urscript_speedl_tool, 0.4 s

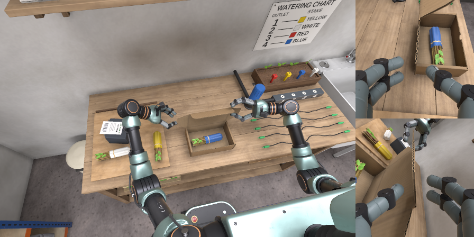R 269 696 468, -98 17 8, -11 -83 54, 30, tips 0 -23 145, 12 24 146, -12 24 147. L -20 731 439, 74 64 20, 23 3 -97, 29, tips 0 24 146, 12 -23 146, -12 -23 147. Base. Camera 922, 0 86 52, 100 0 0

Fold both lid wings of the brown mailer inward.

speedl(in_tool([-0.067, -0.003, -0.073, 0.34, -0.27, 0.70]), a=5) # right
rq_move(194) # right
set_thumb([0.000, 0.000, 0.000]) # right
set_index([0.000, 0.000, 0.000]) # right
set_middle([0.000, 0.000, 0.000]) # right
speedl(in_tool([0.001, 0.000, 0.002, 0.00, 0.00, 0.00]), a=5) # left
rq_move(193) # left
set_thumb([0.000, 0.000, 0.000]) # left
set_index([0.000, 0.000, 0.000]) # left
set_middle([0.000, 0.000, 0.000]) # left
set_base([0.000, 0.000, 0.000])
